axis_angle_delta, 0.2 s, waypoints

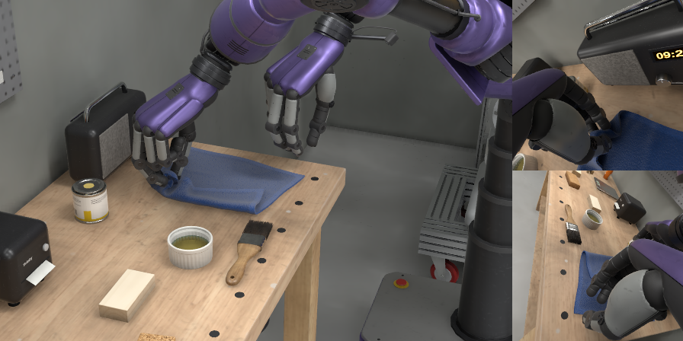R 465 380 94, 0 0 -100, 52 85 0, 29, tips 26 54 218, 42 110 219, 11 110 220, -17 71 115, -38 68 104. L 733 548 45, 0 0 -100, -71 -71 0, 9, tips 27 -62 218, 41 -98 220, 11 -98 219, -17 -70 116, -37 -68 104. Camera -31 2022 940, 31 -82 -48, -94 -35 0

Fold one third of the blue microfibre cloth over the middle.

right position: 0.0 -0.1 0.1; rotation: -0.96 -0.23 0.18 0.4; gripper: 2.9; thumb: 0.0 0.0 0.0; index: 0.0 0.0 0.0; middle: 0.0 0.0 0.0; little: 0.0 0.0 0.0
left position: 0.0 0.0 0.1; rotation: 0.21 -0.17 -0.96 0.3; gripper: 0.1; thumb: -0.1 -0.4 0.0; index: 0.0 0.6 0.0; middle: 0.0 0.5 0.0; ring: 0.0 0.0 0.0; little: 0.0 0.0 0.0
